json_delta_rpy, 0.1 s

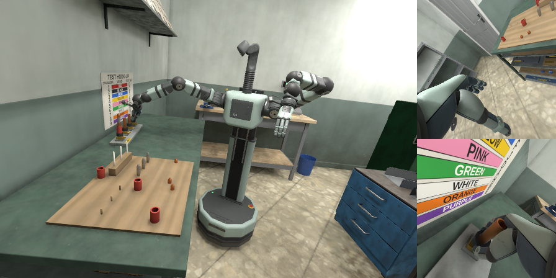R 346 -731 64, 15 -23 -96, -87 -50 -1, 29, tips 13 18 104, 20 60 105, 5 61 105, -9 36 47. L 504 266 243, 0 0 -100, -100 0 0, 81, tips 13 10 103, 18 -89 104, 3 -89 105, -11 -90 102. Base. Camera 1351 286 455, -87 -35 -34, -41 91 11

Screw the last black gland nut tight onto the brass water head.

{"right": {"position": {"x": 0.1, "y": 0.0, "z": 0.9}, "rotation": {"roll": 0.0, "pitch": 0.0, "yaw": 1.0}, "grip": 0.35, "thumb": {"thumb_x": 0.0, "thumb_y": -5.0, "thumb_z": 0.0}, "index": {"index_x": 1.0, "index_y": 3.1, "index_z": 0.0}, "middle": {"middle_x": 0.0, "middle_y": 3.1, "middle_z": 0.1}, "ring": {"ring_x": 0.0, "ring_y": -1.7, "ring_z": 0.8}}}
